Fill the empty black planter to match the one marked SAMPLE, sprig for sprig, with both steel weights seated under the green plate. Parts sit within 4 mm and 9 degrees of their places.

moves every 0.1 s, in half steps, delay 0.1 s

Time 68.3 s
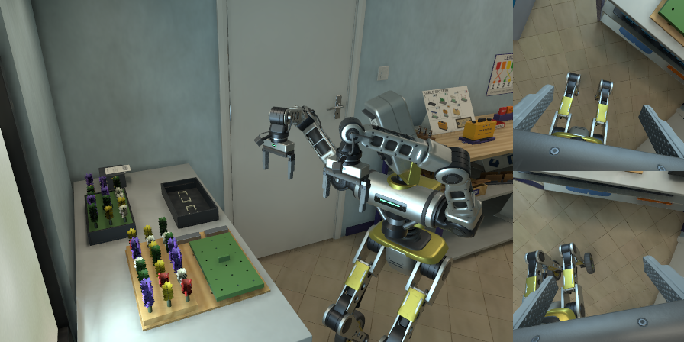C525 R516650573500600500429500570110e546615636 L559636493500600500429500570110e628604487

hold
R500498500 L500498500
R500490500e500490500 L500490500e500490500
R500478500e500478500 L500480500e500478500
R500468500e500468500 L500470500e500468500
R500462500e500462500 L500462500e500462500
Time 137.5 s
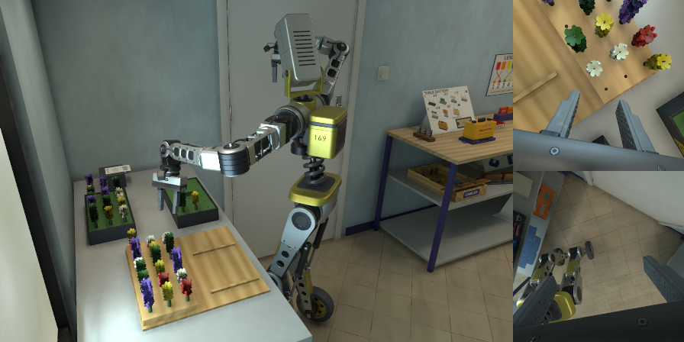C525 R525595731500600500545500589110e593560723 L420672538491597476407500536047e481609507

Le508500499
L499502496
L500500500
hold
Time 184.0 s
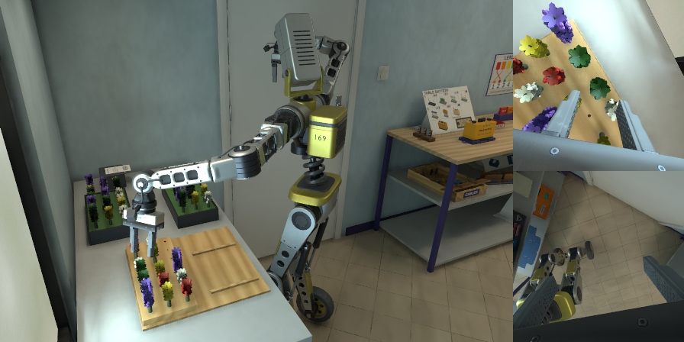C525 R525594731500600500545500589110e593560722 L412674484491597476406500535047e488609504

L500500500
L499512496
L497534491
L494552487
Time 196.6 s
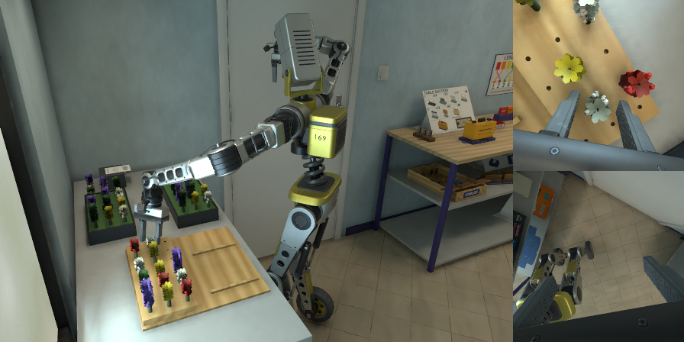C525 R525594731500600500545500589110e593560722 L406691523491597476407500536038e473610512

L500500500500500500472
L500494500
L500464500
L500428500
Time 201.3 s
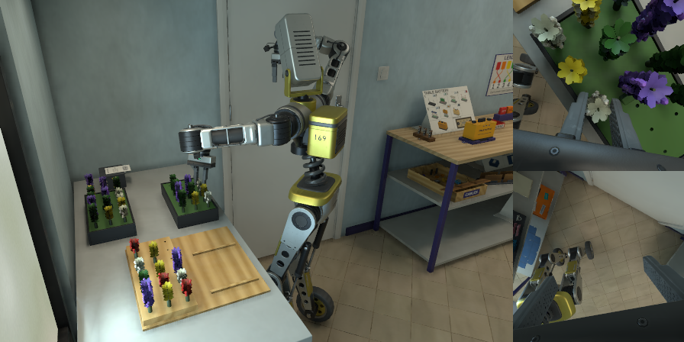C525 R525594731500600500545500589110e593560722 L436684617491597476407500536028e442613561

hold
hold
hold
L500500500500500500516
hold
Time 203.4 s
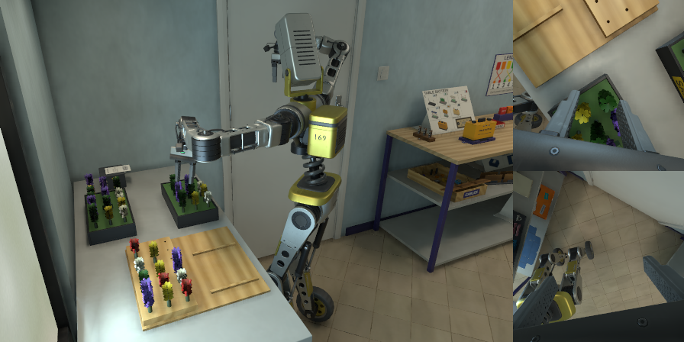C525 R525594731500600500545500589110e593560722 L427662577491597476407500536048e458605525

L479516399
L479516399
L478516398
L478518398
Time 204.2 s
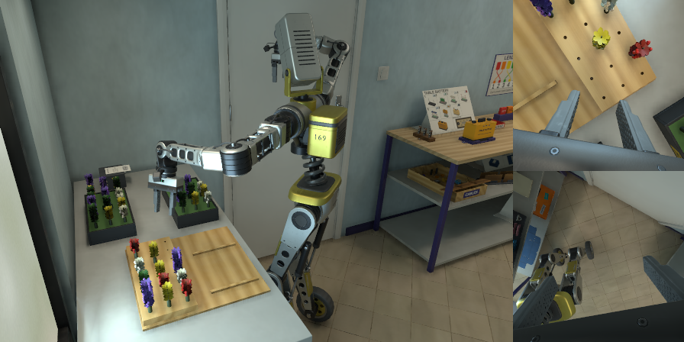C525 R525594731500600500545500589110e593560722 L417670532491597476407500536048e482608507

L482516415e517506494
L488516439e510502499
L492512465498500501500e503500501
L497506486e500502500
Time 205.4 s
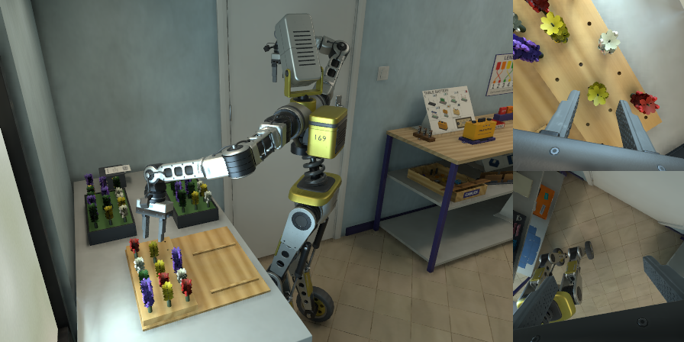C525 R524594731500600500545500589110e593560722 L412683512491597476407500535048e484609506

L496546489
L497532491
hold
hold
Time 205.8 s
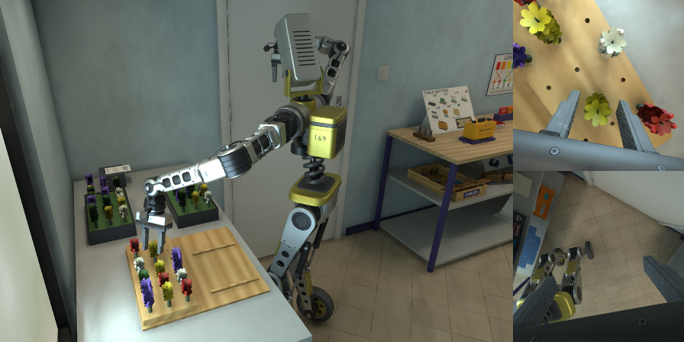C525 R524594731500600500545500589110e593560722 L411691510491597476407500536048e481609507

hold
L500500500500500500460
L500500500500500500460
L500500500500500500460
L500500500500500500490
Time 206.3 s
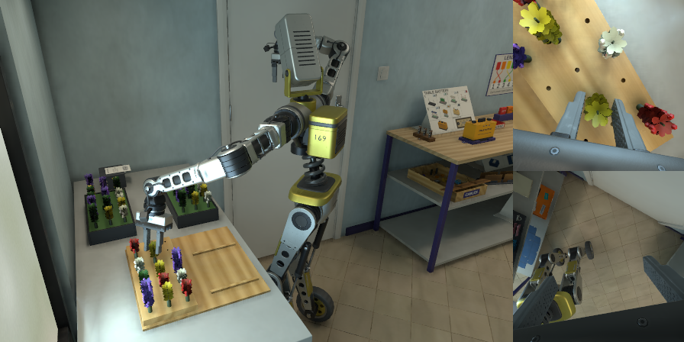C525 R524594731500600500545500589110e593560722 L411691510491597476407500536028e481609507

L500482500500500500490
L500450500500500500490
L501422504
L502406512
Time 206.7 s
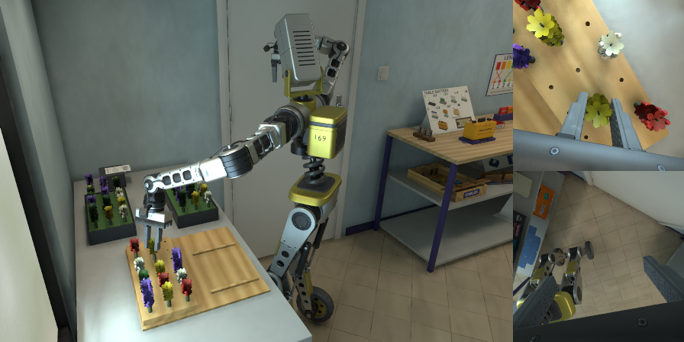C525 R524594731500600500545500589110e593560722 L411686510491597476407500536028e483609506

L501408534
L503424560
L505444583
L505464595
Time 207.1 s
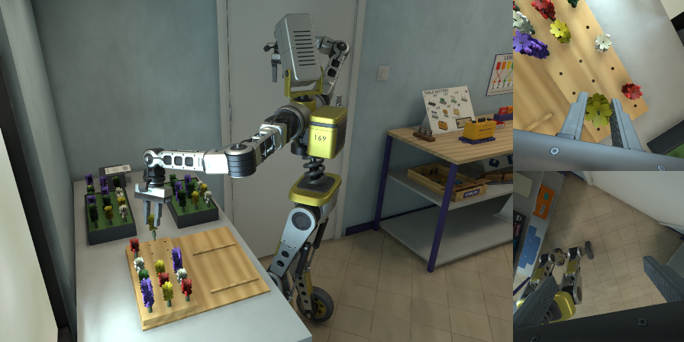C525 R525594731500600500545500589110e593560722 L412667518490597476407499536028e485608505

L505478602
L505482604
L505482604
Re500498500 L505482604e446488535
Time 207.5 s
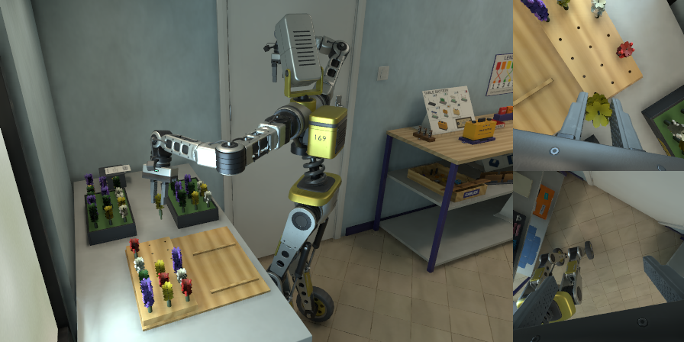C525 R524594731500600500545500589110e593560722 L413661540490596475407500536028e476608510

L505482604e444482542
L503480604
L506484606
L505482604
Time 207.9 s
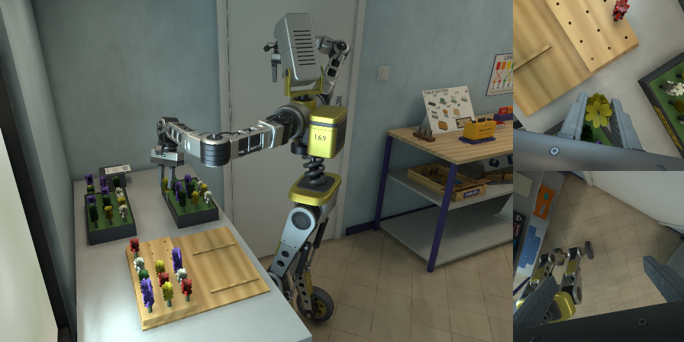C525 R525594731500600500545500589110e593559722 L415656563491596475407500536028e464605519

L505482604
L505482604e450484570
L505482604e454478577
L505480602e458482582
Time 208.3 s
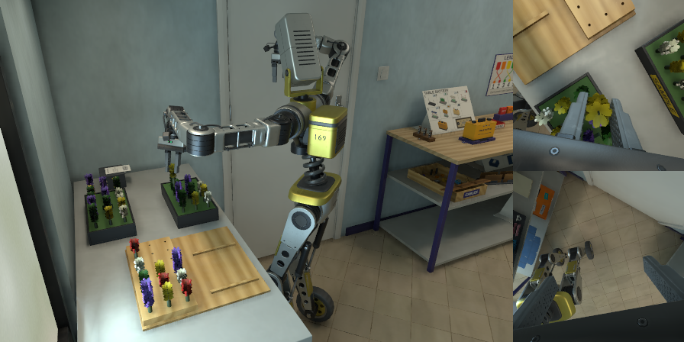C525 R524594731500600500545500589110e593559722 L416652586491596475407500536028e452602534

L505480602e463490584
L505484604e469488589
L506500599
L505522589
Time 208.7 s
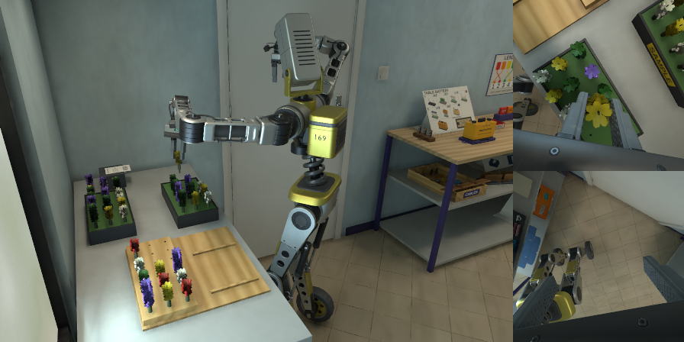C525 R524594731500600500545500589110e593560722 L418648609491596475406500535028e444599553

L503550566
L501572535
L500582513
L501586504e499534503
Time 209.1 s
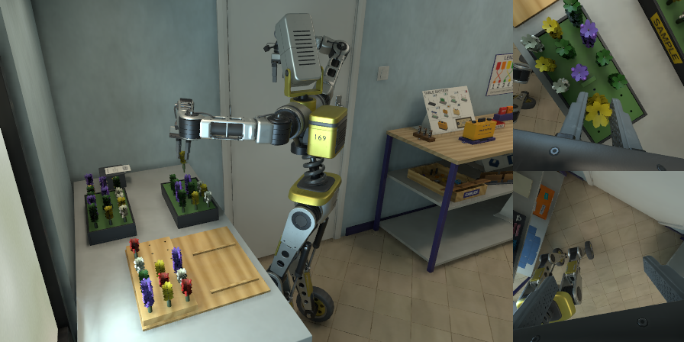C525 R525595731500600500545500589110e593560722 L419658623491596475407500535028e441603567

L500580500e499528504
L500566500
L500544500
L500520500
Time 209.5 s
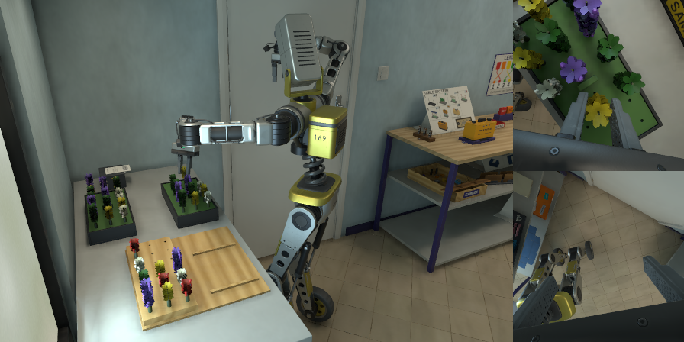C525 R524595731500600500545500589110e593560722 L419675624491596475406500535028e441610568

hold
hold
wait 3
L499498498
hold
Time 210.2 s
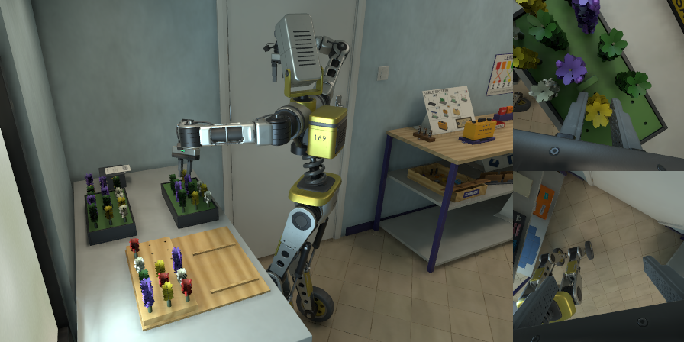C525 R525594731500600500545500589110e593560722 L419678624491597476407500536028e441611568

hold
hold
L500504500
L499508498
L501510497
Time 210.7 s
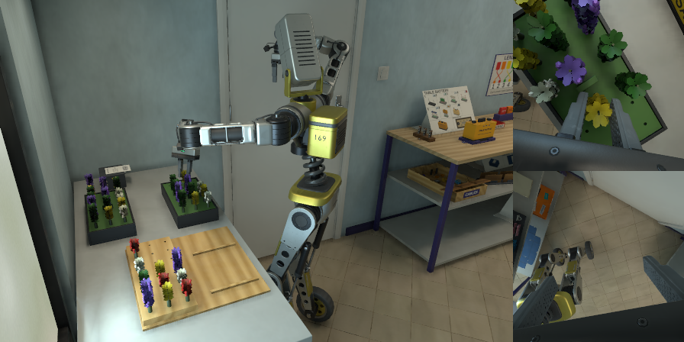C525 R525594731500600500545500589110e593560722 L419678624491597476407500536028e441611568

L500512500
L500512500
L500512500
L500512500
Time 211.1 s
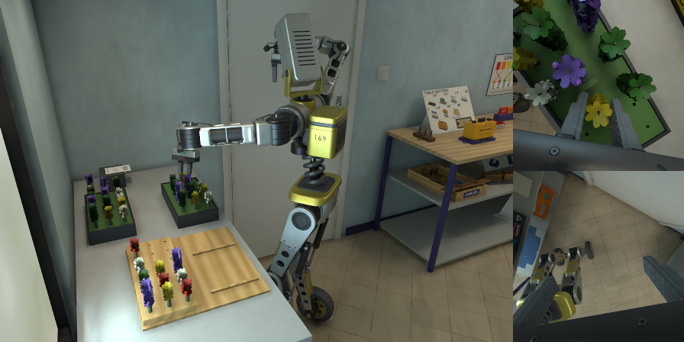C525 R524594731500600500545500589110e593560722 L419681623491597476407500536028e441613568

L500512500
L500510500
L500510500
L500512500
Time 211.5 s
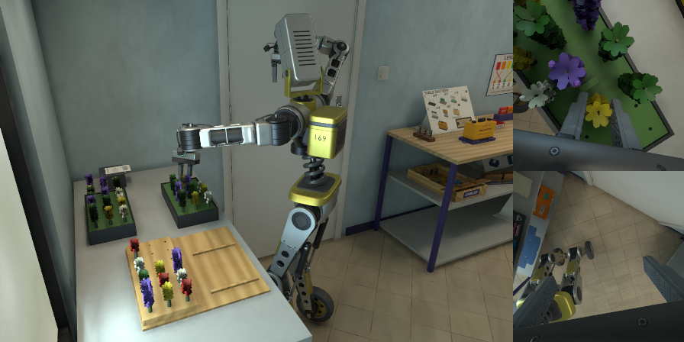C525 R525594731500600500545500589110e593560722 L419683623491597476407500536028e441614568

L500512500
L500510500
hold
hold
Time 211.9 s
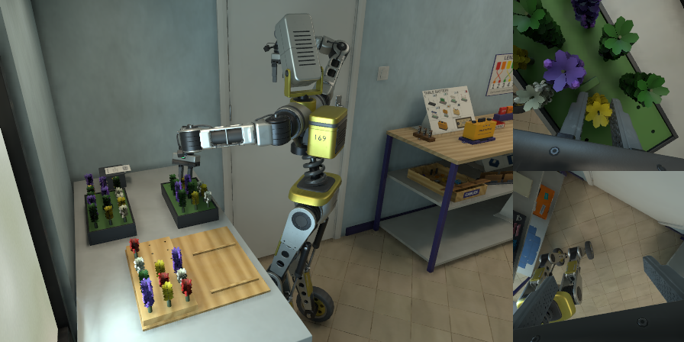C525 R525594731500600500545500589110e593560722 L419685623491597476407500536028e441615569

L500500500500500500516
hold
hold
hold
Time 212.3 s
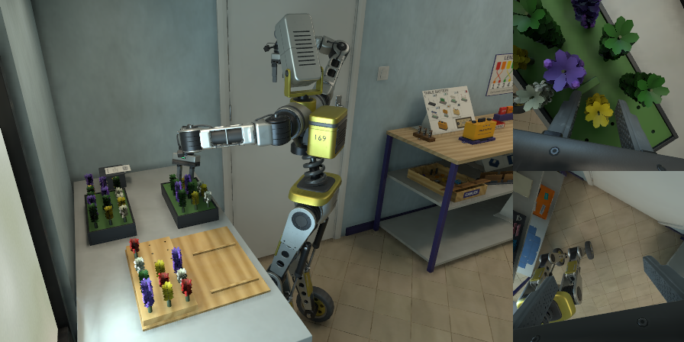C525 R524594731500600500545500589110e593560722 L419685623491597476407500536044e441615569

L500496500
L500470500
L500438500
L501414497e499458490
Re500496500 L500402494500500500504e500450487
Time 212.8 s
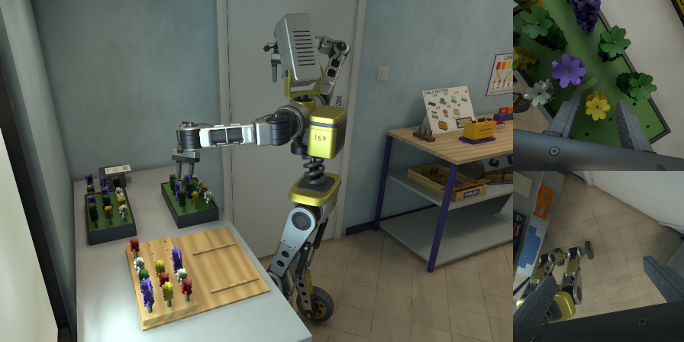C525 R524594731500600500545500589110e593560722 L419679623491597476407500536044e441612568

L501408472
L503424446
L503454421
L505484403
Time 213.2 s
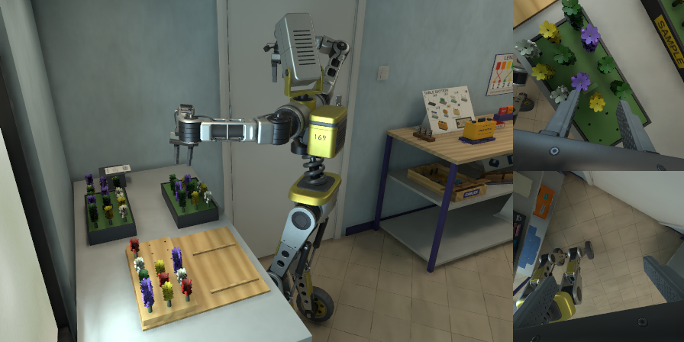C525 R525595731500600500545500589110e593559722 L419659617490597476407499536048e442603560

L505500397
L505506397
L505508397
L505508397
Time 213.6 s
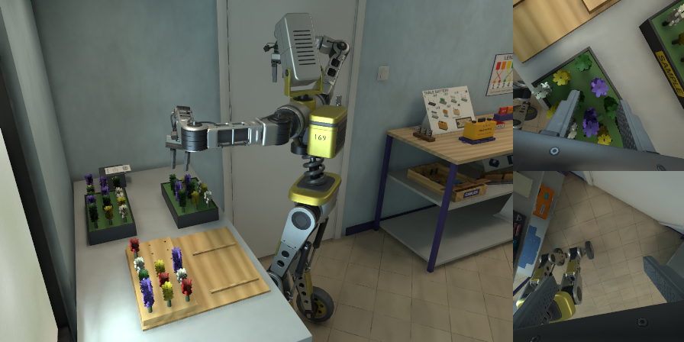C525 R524594731500600500545500589110e593559722 L420657595490597476407499536048e448604540

L505508397
L504508398
L505508397
L505508397
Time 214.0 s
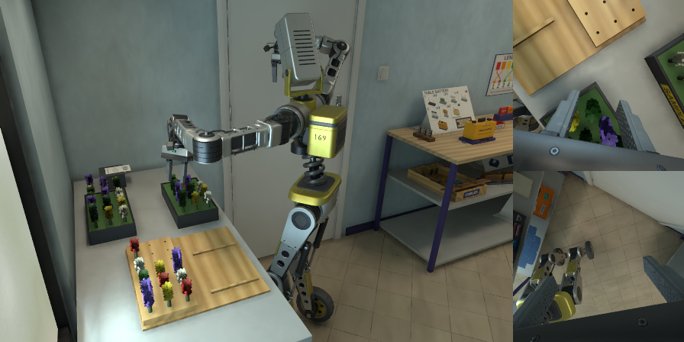C525 R525594731500600500545500589110e593559722 L421659572490597476407499536048e461606522

L505508397
L505508397
L505508397
L504508398e565510468
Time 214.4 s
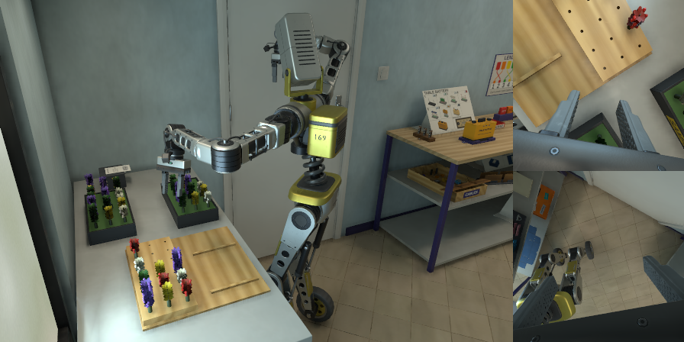C525 R524594731500600500545500589110e593559722 L422661549491597476407500536048e476607510

Re500504500 L504506398e561514473
L505506397
L505508397
L505508397
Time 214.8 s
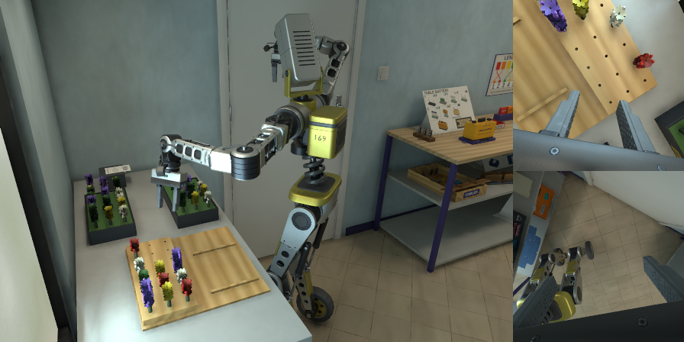C525 R524594731500600500545500589110e593560722 L423662526491597476407500536048e490609503

L505506397
L505510397e530508494
L505522403
L503534415
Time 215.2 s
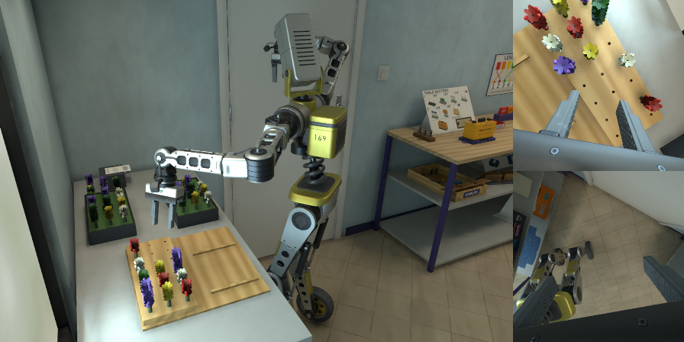C525 R525594731500600500545500589110e593560722 L424664503491597476407500536048e499610501

L504540442
L501540472
L499526492
hold
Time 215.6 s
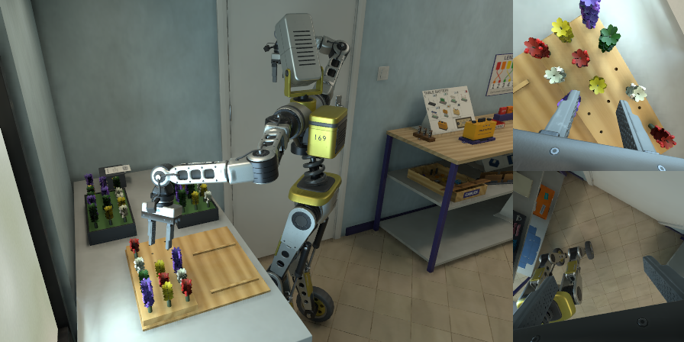C525 R525594731500600500545500589110e593560722 L424673490491597476407500536048e501610500

L501502502
hold
L500502500
L498522494
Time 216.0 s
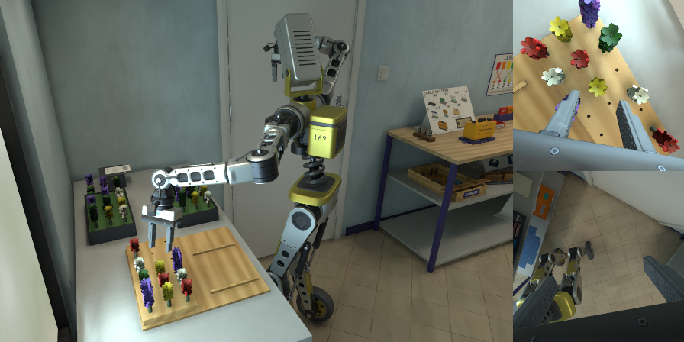C525 R525594731500600500545500589110e593560722 L424674490490597476407500536048e501610500

L496546489
L496556487
L494558487
L494550487
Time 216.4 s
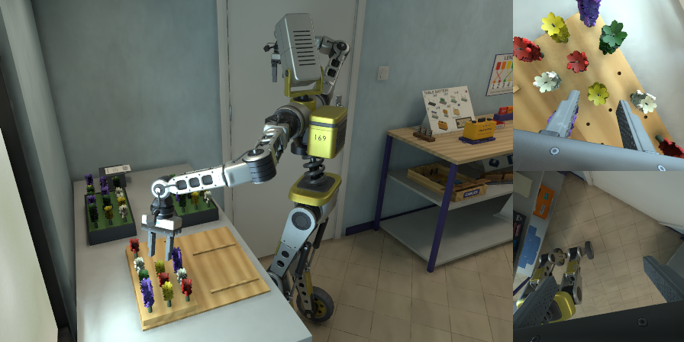C525 R524594731500600500545500589110e593560722 L424682488491597476407500536048e498610501

L496540489
L500524494
L499508498
hold
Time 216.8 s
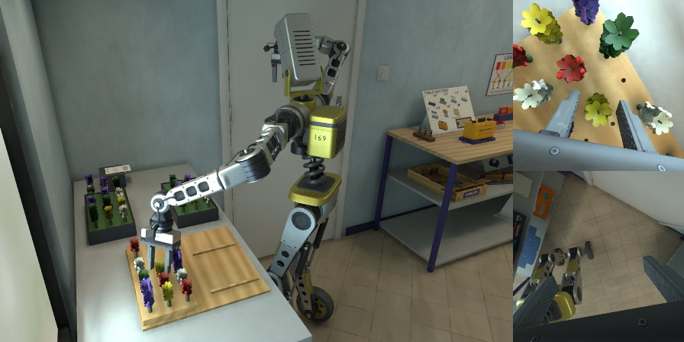C525 R524594731500600500545500589110e593560722 L423691486491597476407500536048e494610502

L500500500500500500460
L500500500500500500460
L500500500500500500460e500508500
L500500500500500500490
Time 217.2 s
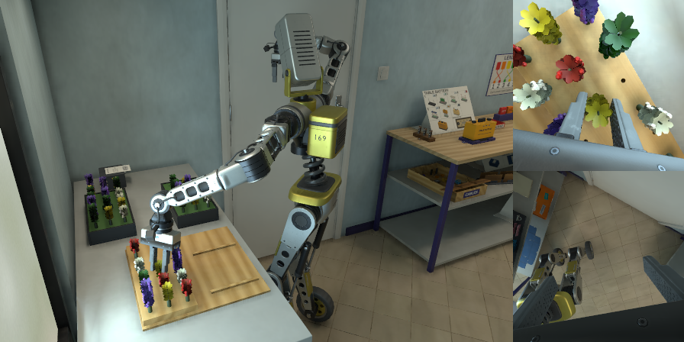C525 R524594731500600500545500589110e593560722 L423691485491597476407500536028e494610502

L500496500500500500490
L501470502500500500490
L501438504
L497416516
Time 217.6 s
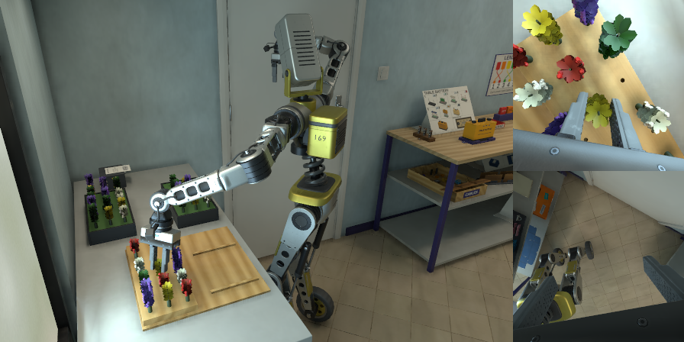C525 R524594731500600500545500589110e593560722 L423689486491597475407500536028e495611502

L494412534
L491428560
L486450583
L484468598
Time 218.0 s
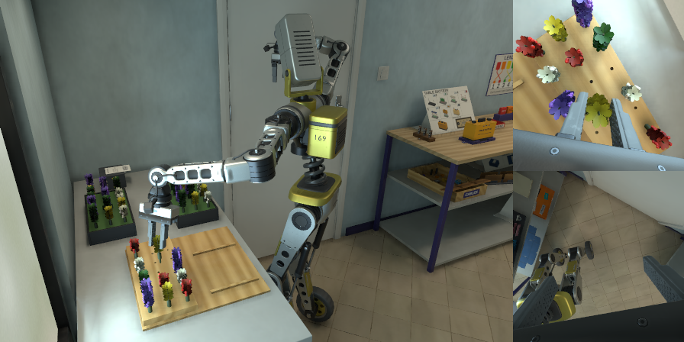C525 R525594731500600500545500589110e593560722 L422671493490597476407499536028e498610501

L484480603
L484486604
L483486605
L483486605
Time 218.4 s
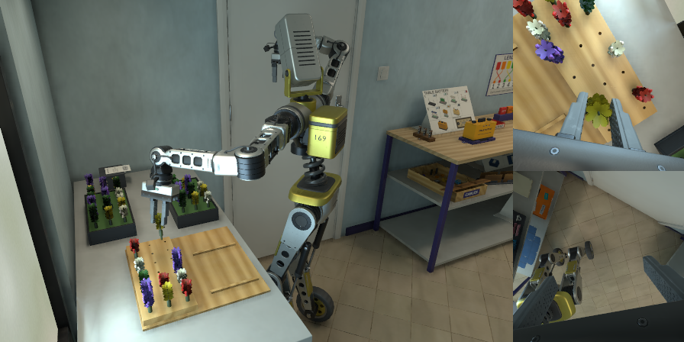C525 R525594731500600500545500589110e593560722 L418665515491596475406500535028e491609503

L484486604
L484486603
L484486603
Re501500502 L484486604e434486543
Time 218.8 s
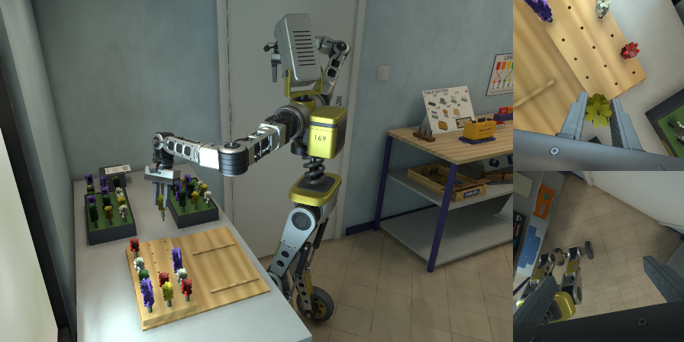C525 R525594731500600500545500589110e593560722 L415662538491596475406500535028e478608509

L484486604
L484482603
L484486603
L482486603
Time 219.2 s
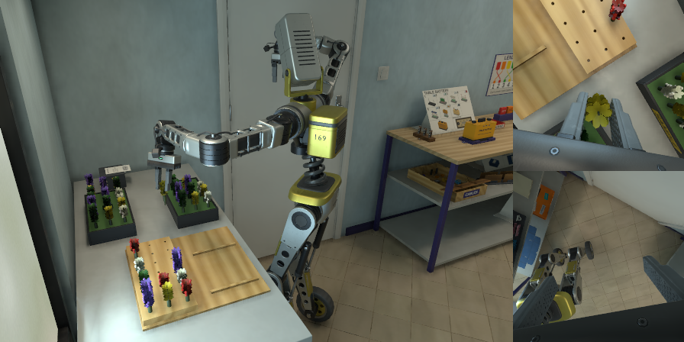C525 R525594731500600500545500589110e593560722 L412659562491596475407500535028e463605520

L484486603
L484486603
L484486604e452486584
L484484604e460480587
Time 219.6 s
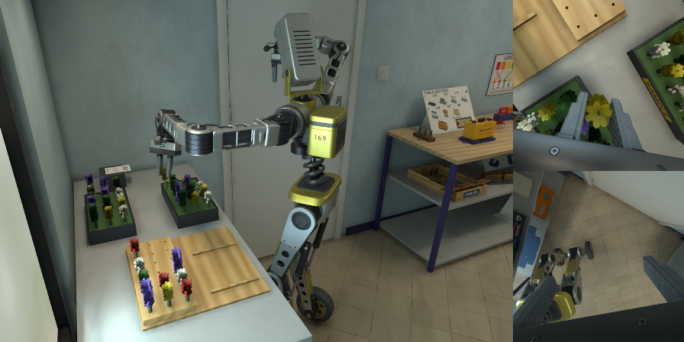C525 R525594731500600500545500589110e593560722 L408656584491597475406500535028e450603536

L484484603
L484484603
L484486603
L484500603
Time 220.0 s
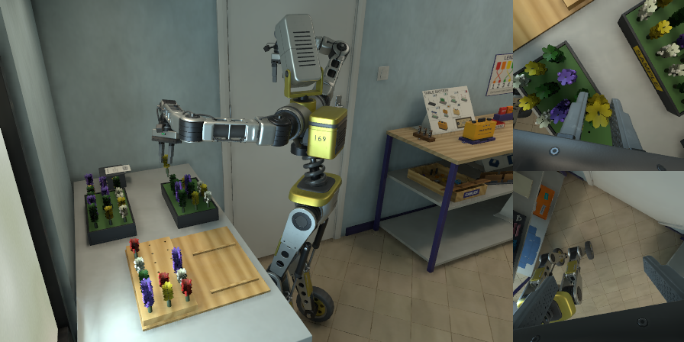C525 R524594731500600500545500589110e593560722 L405652608491597475406500535028e443600557

L486516596
L488542571
L492566545
L496582518e500532519
